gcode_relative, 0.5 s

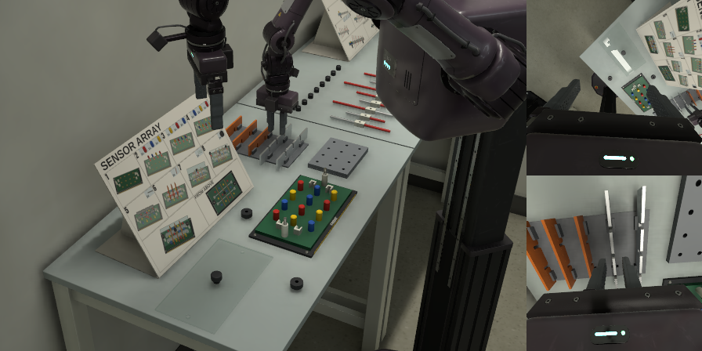R 192 -563 925, 0 1 -100, -70 71 0, 25. L 512 -13 1336, 0 0 -100, 0 -100 0, 110. Base. Camera 764 1111 1967, -25 -79 -56, -95 30 0

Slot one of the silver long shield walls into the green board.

T1 G91 G1 X0.9 Y-2.9 Z-13.2
T2 G91 G1 X0.2 Y0.4 Z0.0
